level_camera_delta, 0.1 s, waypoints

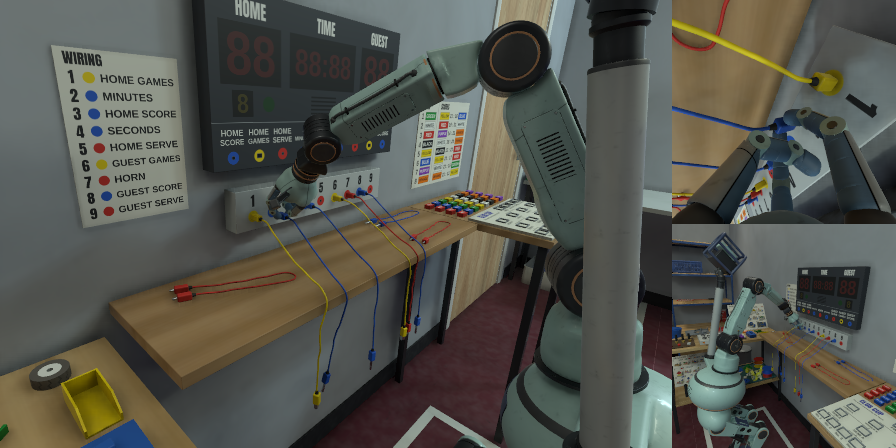R -115 273 876, -36 78 50, -46 -62 63, 21, tips 0 29 102, 12 1 145, -14 2 146. Base. Camera 1262, 1 32 95, 100 -5 0

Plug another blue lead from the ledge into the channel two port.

R494500505499499500486t500500500i489497494m510499496 B500500500
